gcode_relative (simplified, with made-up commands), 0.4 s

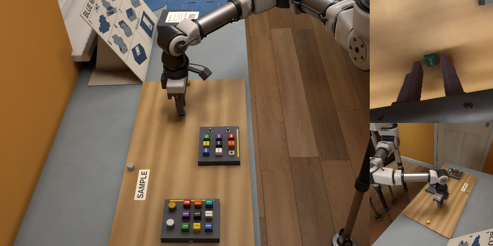R 710 -138 41, 0 0 -100, 5 100 0, 27. Base. Camera 570 855 885, 10 -73 -67, -99 -5 -9

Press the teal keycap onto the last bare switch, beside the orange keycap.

G91 G1 X0.0 Y0.1 Z-14.1 A0.0 B0.0 C0.9 S26.7
